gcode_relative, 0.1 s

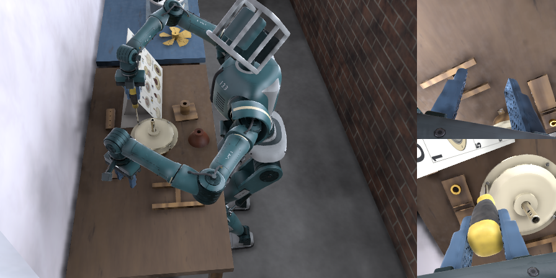R 480 -31 267, 0 0 -100, -100 1 0, 29. L 455 391 281, 0 -1 -100, 81 -58 1, 46. Base. Camera 221 1126 1371, -3 -64 -76, -100 1 3

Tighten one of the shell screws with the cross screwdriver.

T1 G91 G1 X-0.9 Y0.3 Z0.0 A-0.3 B0.2 C12.4 S0.0
